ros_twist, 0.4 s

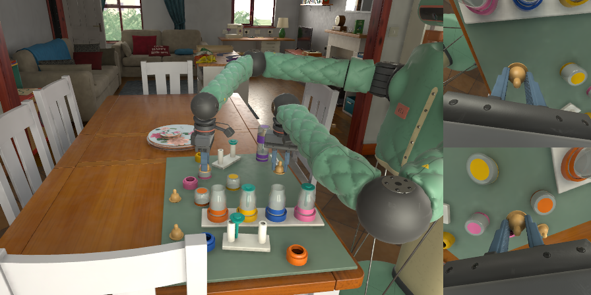R 827 -95 896, 0 0 -100, 29 96 0, 28. L 583 -37 899, 1 0 -100, 90 -44 1, 28. Base. Camera 958 870 1393, -17 -90 -40, -98 18 1

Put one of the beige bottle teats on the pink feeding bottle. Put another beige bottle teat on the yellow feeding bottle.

right_twist: {linear: {x: -0.116, y: 0.188, z: 0.068}, angular: {x: -0.01, y: -0.01, z: 0.32}}
right_gripper: {position: 0.025}
left_twist: {linear: {x: -0.055, y: 0.197, z: 0.084}, angular: {x: 0.00, y: 0.00, z: 0.00}}
left_gripper: {position: 0.024}
cmd_vel: {linear: {x: 0.000, y: 0.000}, angular: {z: 0.000}}
